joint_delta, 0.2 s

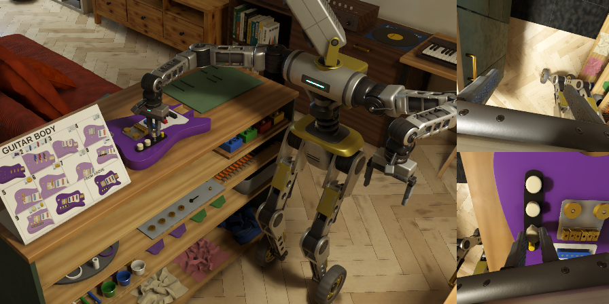R joints 81 61 -81 73 -94 91 -4, 494 -439 89, -1 0 -100, 26 -97 0, 22. L joints -15 111 23 99 111 -92 17, 379 431 236, 0 0 -100, 0 -100 0, 110. Torso joints 425. Base. Camera 1570 802 1189, -63 -51 -59, -65 76 4

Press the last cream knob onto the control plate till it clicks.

R495499499499499494499478 B500500500
